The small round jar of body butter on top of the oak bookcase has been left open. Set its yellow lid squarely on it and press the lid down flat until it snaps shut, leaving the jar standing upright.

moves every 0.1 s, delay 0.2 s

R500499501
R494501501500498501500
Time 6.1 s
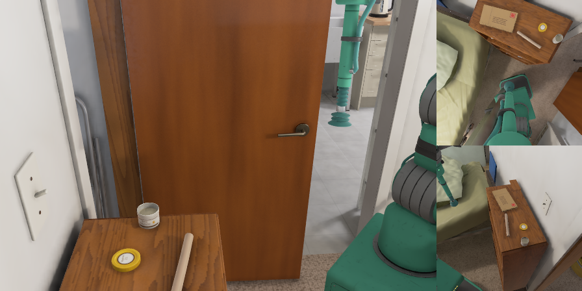C528 R545560379498599485437511576040e621524436

R484505502500495504500
R473510502500493505500
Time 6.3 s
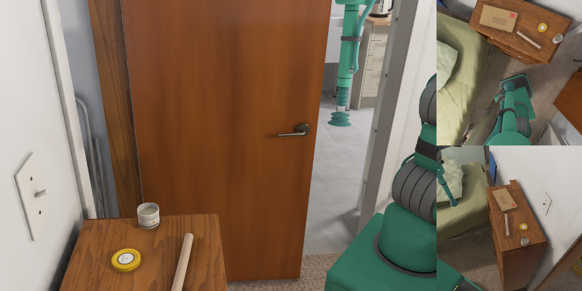C528 R544560379498599485435510576040e621524436

R464513503500493506500
R458516503501493507500
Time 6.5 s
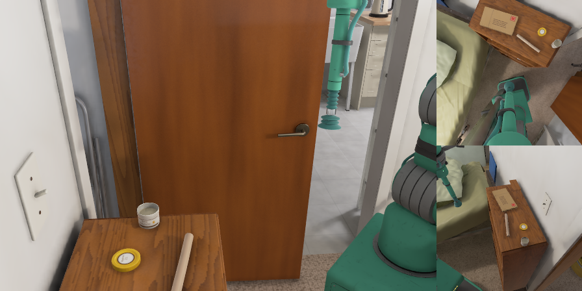C528 R538562379495599485431508572040e619524435

R456517504501492508500
R455518503501492509500
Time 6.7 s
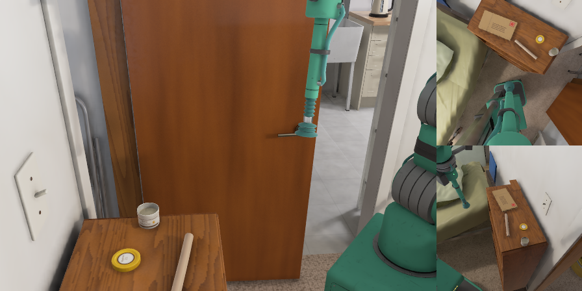C528 R529566380491598485427504568040e616524433

R455519503502493510500
R456520503503493510500
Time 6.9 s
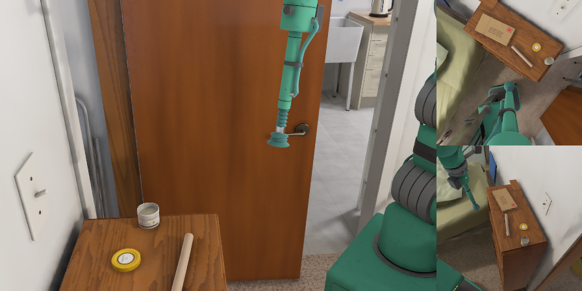C528 R519570380486598485423499563040e612525431

R457520503502494511500
R457522502502494510500
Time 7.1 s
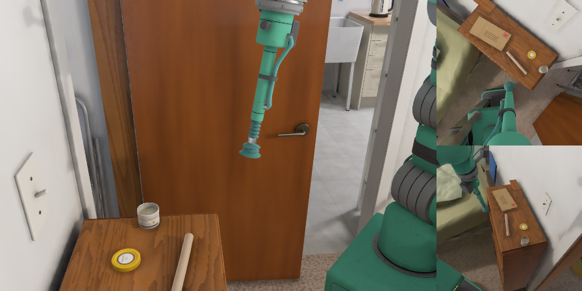C528 R509575381481597486420492559040e608525430

R458523501503493508500
R459525501503493507500
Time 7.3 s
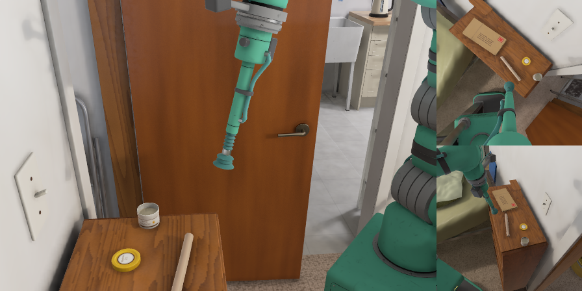C528 R501579381476596487418487556040e607525429

R460526502503493505500
R462528501503492504500
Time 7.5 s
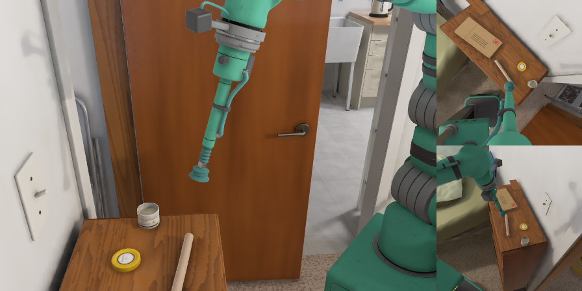C528 R489586381471595488415481550040e600527427

R463531499502492503500
R468532499502493503500
